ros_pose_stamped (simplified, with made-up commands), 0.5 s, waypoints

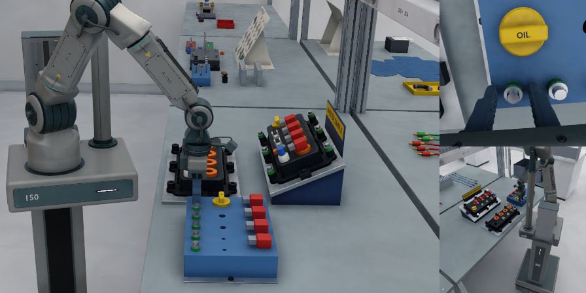R 323 348 75, 0 0 -100, 97 -26 0, 36. Base. Camera 1747 -28 780, -89 27 -36, 28 96 3
pose: {position: {x: 0.3229, y: 0.3479, z: 0.0752}, orientation: {x: 0.793, y: 0.610, z: -0.002, w: 0.001}}
gripper: {position: 0.0361}
base: {forward: 0.0000, left: 0.0000, turn_left: 0.000}

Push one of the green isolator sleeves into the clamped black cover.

pose: {position: {x: 0.3223, y: 0.3483, z: 0.0738}, orientation: {x: 0.793, y: 0.609, z: -0.002, w: 0.000}}
gripper: {position: 0.0091}
